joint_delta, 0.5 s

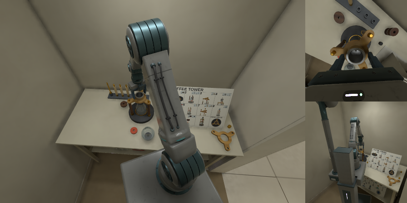R joints -8 35 -7 106 6 39 -17, 558 21 222, 0 0 -100, 26 -97 0, 74. Torso joints 597. Base. Head -19 52. Camera -4 125 861, 58 -21 -79, -33 -94 0

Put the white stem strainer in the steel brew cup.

R548424457504512568532500 B500500500
